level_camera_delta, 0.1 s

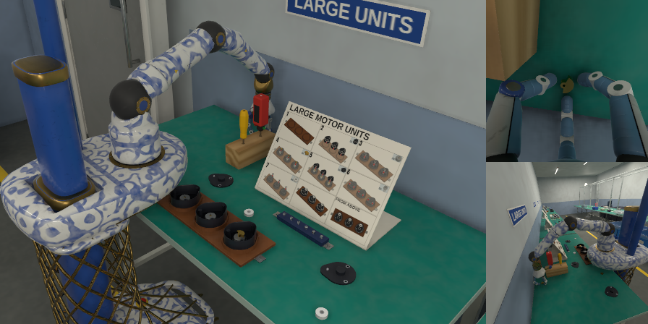R 79 856 1644, -1 100 0, -44 0 90, 34, tips 0 -25 147, 22 13 147, -22 13 146. Base. Camera 871, 0 51 86, 100 -1 0

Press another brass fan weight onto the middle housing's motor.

R500500500500500500498t500502500i498499499m502499500 B500500500
